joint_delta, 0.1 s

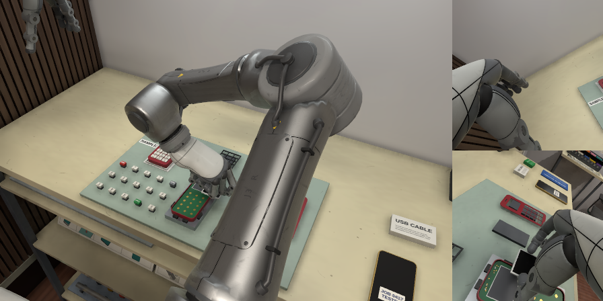R joints 116 37 -109 95 -74 98 -8, 539 -110 50, 14 -3 -99, -17 -98 1, 22, tips 15 24 122, 17 76 124, 7 48 70, -11 46 62. L joints 87 68 -34 113 83 -108 60, 595 263 323, 0 0 -100, -100 0 0, 104, tips 9 10 133, 25 -112 135, 7 -113 135, -11 -113 131. Torso joints 555. Camera 25 -299 628, 73 23 -65, 32 -95 2

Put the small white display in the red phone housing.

R503475497466507499490485t501506499i501494498m500500500r500500500 L501500500499501500500500
